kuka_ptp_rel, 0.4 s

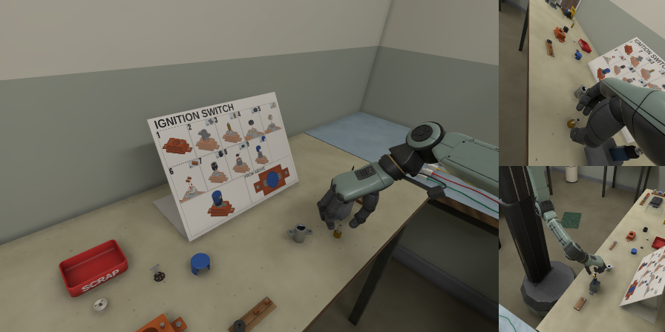R joints 25 6 78 39 -73 -84, 536 -72 51, 7 -1 -100, 64 76 4, 40, tips 20 27 149, 31 85 150, 9 86 150, -13 50 76. Torso joints 834. Base. Camera 320 458 508, 63 -58 -52, -65 -76 7

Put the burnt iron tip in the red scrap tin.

PTP_REL {A1 -0.10, A2 -0.33, A3 1.97, A4 -0.30, A5 -1.21, A6 1.13}
GRIP(40.2)
SET_ring({ring_x 0.0, ring_y -0.3, ring_z 1.0})
